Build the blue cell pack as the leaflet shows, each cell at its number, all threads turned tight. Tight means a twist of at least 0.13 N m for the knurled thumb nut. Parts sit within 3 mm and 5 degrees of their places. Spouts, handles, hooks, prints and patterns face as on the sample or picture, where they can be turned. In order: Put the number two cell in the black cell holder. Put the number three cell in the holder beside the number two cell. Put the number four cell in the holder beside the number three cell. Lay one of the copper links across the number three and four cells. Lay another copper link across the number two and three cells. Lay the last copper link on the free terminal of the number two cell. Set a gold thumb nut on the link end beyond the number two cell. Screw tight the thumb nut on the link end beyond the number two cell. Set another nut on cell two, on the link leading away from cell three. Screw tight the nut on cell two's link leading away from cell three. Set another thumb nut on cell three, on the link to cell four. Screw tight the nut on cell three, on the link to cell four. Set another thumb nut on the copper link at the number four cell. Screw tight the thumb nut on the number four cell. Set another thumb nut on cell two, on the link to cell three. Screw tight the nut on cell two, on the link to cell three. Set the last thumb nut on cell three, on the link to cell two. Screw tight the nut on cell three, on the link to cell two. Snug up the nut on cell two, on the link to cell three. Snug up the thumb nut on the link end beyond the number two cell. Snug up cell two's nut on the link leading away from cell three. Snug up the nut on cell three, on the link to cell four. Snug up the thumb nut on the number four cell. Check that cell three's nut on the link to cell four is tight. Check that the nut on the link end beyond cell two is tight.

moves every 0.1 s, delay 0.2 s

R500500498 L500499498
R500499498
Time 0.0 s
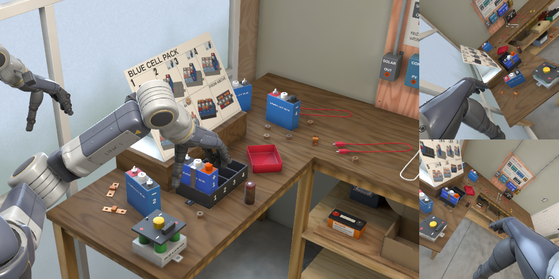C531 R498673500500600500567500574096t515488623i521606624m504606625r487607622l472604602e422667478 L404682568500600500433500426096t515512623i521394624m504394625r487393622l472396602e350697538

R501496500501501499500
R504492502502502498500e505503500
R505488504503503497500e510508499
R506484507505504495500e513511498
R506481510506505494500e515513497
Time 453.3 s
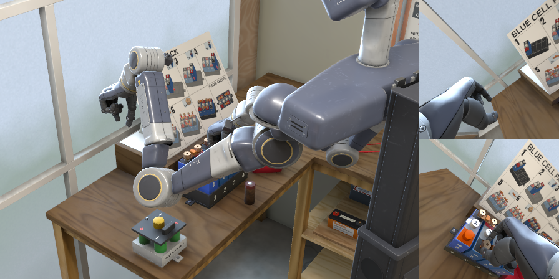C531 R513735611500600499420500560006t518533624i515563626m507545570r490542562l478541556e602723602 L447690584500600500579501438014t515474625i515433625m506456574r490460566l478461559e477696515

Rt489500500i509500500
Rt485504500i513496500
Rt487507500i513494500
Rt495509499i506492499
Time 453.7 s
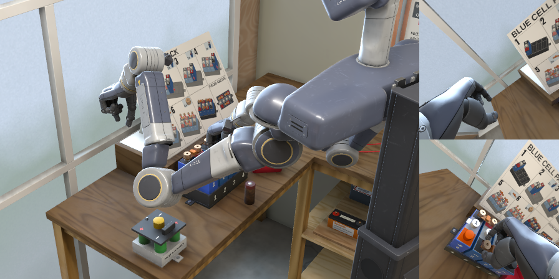C531 R513735610500600499420500560013t510528624i521566626m507545570r490542562l478541556e602723602 L447690584500600500579501438014t515474625i515433625m506456574r490460566l478461559e477696515

Rt504511499i498490498
Rt509513498i493487496
Rt511508499i494490497
Ri495492497
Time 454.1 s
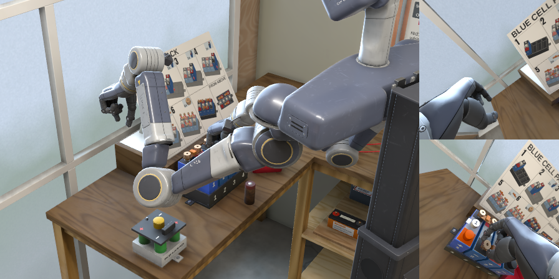C531 R513735610500600499420500560000t504537624i529558625m507545570r490542562l478541556e602723602 L447690584500600500579501438014t515474625i515433625m506456574r490460566l478461559e477696515

Ri495492497
Rt510508498
Rt510508497i494491496
Rt510509496i494490496
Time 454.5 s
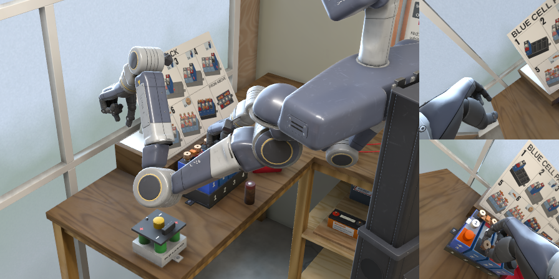C531 R513735610500600499420500560000t506536625i526559625m507545570r490542562l478541556e602723602 L447690584500600500579501438014t515474625i515433625m506456574r490460566l478461559e477696515

Rt510510496i494490496
Rt510512496
Ri498488496
Rt503500500i497501500
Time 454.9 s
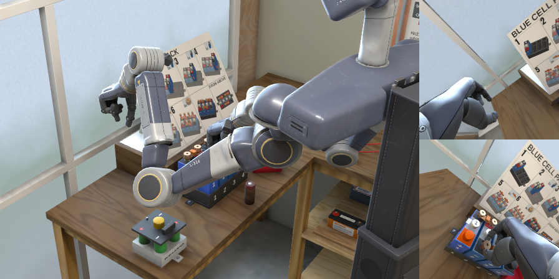C531 R513735611500600499420500560006t512533624i518562626m507545570r490542562l478541556e602723602 L447690584500600500579501438014t515474625i515433625m506456574r490460566l478461559e477696515

Rt502497500i498503500
Rt501495500i499505500
Rt498496499i501503499
Rt492498499i507501499
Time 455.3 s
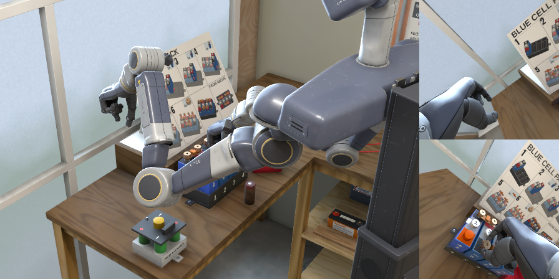C531 R513735611500600499420500560009t517531625i515565626m507545570r490542562l478541556e602723602 L447690584500600500579501438014t515474625i515433625m506456574r490460566l478461559e477696515

Rt487503500i512497500
Rt486507500i514494500
Rt491508500i508493500
Rt500510499i501491499
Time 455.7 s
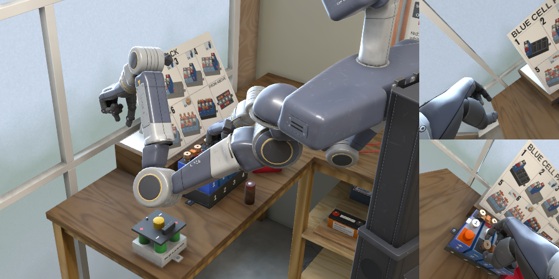C531 R513735610500600499420500560011t507529624i524565625m507545570r490542562l478541556e602723602 L447690584500600500579501438014t515474625i515433625m506456574r490460566l478461559e477696515

Rt508512499i495488498
Rt510513498i493487497
Rt509507499i494491497
Rt510507498
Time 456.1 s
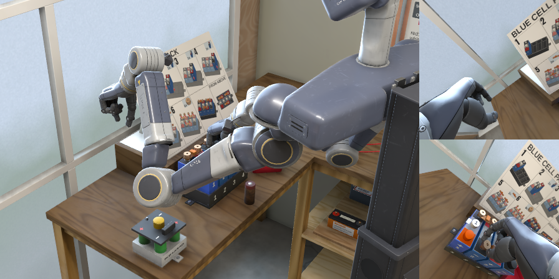C531 R513735610500600499420500560000t504538624i528558625m507545570r490542562l478541556e602723602 L447690584500600500579501438014t515474625i515433625m506456574r490460566l478461559e477696515

Ri495492496
R502500500t511508497i495491496
Rt511509497i494491496
Rt511510496
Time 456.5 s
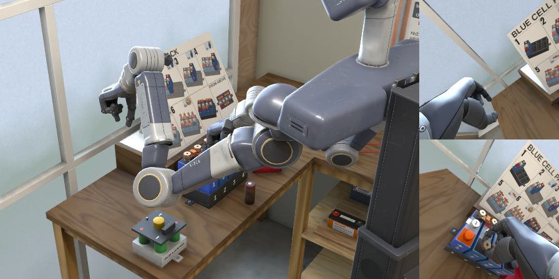C531 R513735610500600499420500560002t507536624i525559626m507545570r490542562l478541556e602723602 L447690584500600500579501438014t515474625i515433625m506456574r490460566l478461559e477696515

Rt510511496i495489496
Rt509512496
Rt508513496i498487496
Rt503498500i498502500
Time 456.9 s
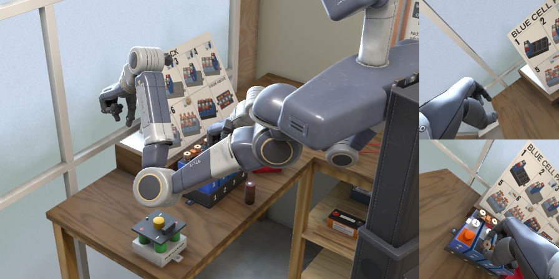C531 R513735611500600499420500560006t513533624i518562626m507545570r490542562l478541556e602723602 L447690584500600500579501438014t515474625i515433625m506456574r490460566l478461559e477696515

Rt501495500i498504500
Ri499504499
Rt495497499i504502499
Rt489501500i510499500
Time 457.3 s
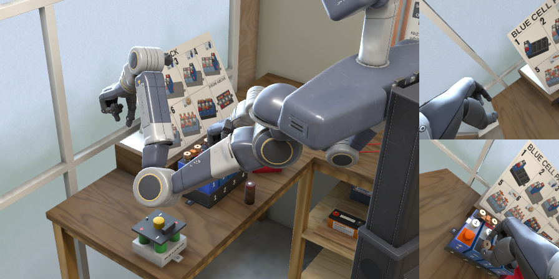C531 R513735610500600499420500560010t517530624i515565626m507545570r490542562l478541556e602723602 L447690584500600500579501438014t515474625i515433625m506456574r490460566l478461559e477696515

Rt485505500i514496500
Rt488507500i511493500
Rt496509499i504492499
Rt505511499i497489498
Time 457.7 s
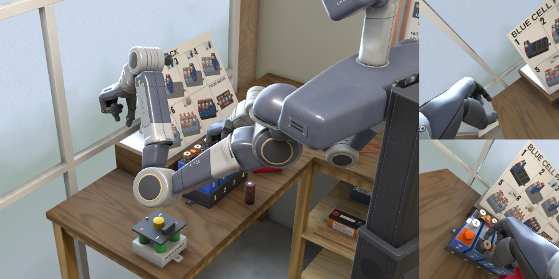C531 R513735610500600499420500560009t504530624i527564625m507545570r490542562l478541556e602723602 L447690584500600500579501438014t515474625i515433625m506456574r490460566l478461559e477696515

Rt510513498i494487497
Rt510508499i494490497
Rt510507499
Rt510507498i494492496
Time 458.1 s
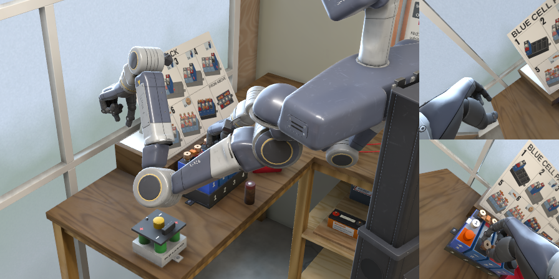C531 R513735610500600499420500560000t504537624i528558625m507545570r490542562l478541556e602723602 L447690584500600500579501438014t515474625i515433625m506456574r490460566l478461559e477696515

Rt510508498i494491496
Rt511508497i494491496
Rt511510496i494490496
R502500500t511511496i495489496
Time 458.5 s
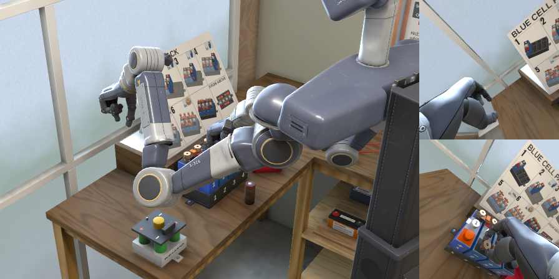C531 R513735610500600499420500560002t507535624i524560626m507545570r490542562l478541556e602723602 L447690584500600500579501438014t515474625i515433625m506456574r490460566l478461559e477696515

Rt510512496i496488496
hold
Rt503499500i498501500
Rt502496499i499503499
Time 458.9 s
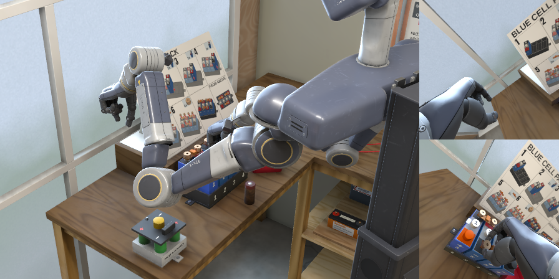C531 R513735611500600499420500560007t515532625i517563626m507545570r490542562l478541556e602723602 L447690584500600500579501438014t515474625i515433625m506456574r490460566l478461559e477696515

Rt501495499i499504499
Rt497497499i502503499
Rt491499500i508501500
Rt486504500i513497500
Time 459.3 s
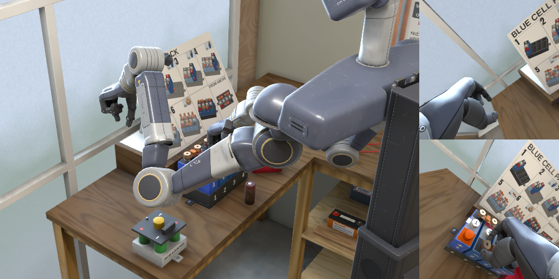C531 R513735610500600499420500560012t517529624i515566625m507545570r490542562l478541556e602723602 L447690584500600500579501438014t515474625i515433625m506456574r490460566l478461559e477696515

Rt486507500i513494500
Rt493508500i507492500
Rt501510500i499490499
Rt508512499i494487498
